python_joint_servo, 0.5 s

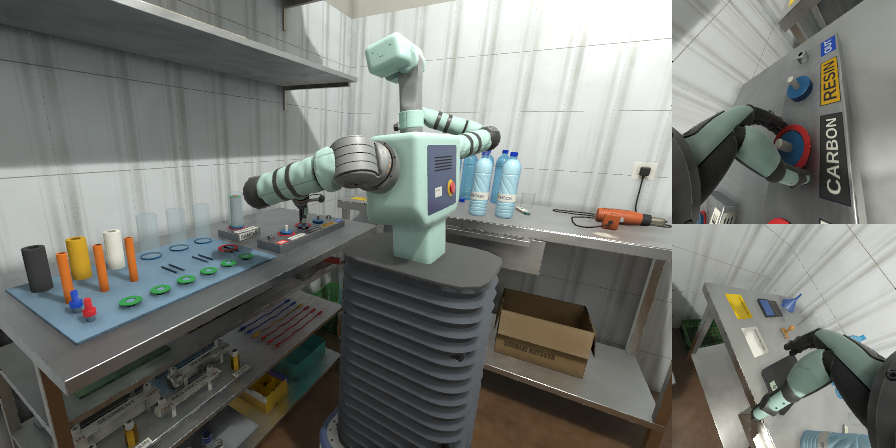R joints 110 139 -80 135 -140 119 -146, 270 -506 313, 0 0 -100, 50 -87 1, 81, tips 13 -10 103, 18 89 104, 3 90 105. L joints 74 24 -70 89 68 -68 56, 502 -83 45, -1 0 -100, -70 71 0, 65, tips 13 -2 104, 20 -80 106, 6 -79 105. Torso joints 252. Base. Camera -337 857 393, 56 -78 -26, -81 -59 3
right.servo_j([1.922, 2.425, -1.395, 2.361, -2.447, 2.082, -2.545])
right.gripper.move(0.081)
right.move_thumb(0.013, -0.010, 0.103)
right.move_index(0.018, 0.089, 0.104)
right.move_middle(0.003, 0.090, 0.105)
left.servo_j([1.294, 0.426, -1.218, 1.546, 1.187, -1.184, 0.981])
left.gripper.move(0.065)
left.move_thumb(0.013, -0.002, 0.104)
left.move_index(0.020, -0.080, 0.106)
left.move_middle(0.006, -0.079, 0.105)
torso.move(0.252)
base.move(0.000, 0.000, 0.000)

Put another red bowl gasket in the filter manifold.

left.servo_j([1.318, 0.440, -1.205, 1.567, 1.222, -1.213, 0.994])
left.gripper.move(0.066)
left.move_thumb(0.013, 0.001, 0.104)
left.move_index(0.020, -0.078, 0.106)
left.move_middle(0.005, -0.080, 0.105)
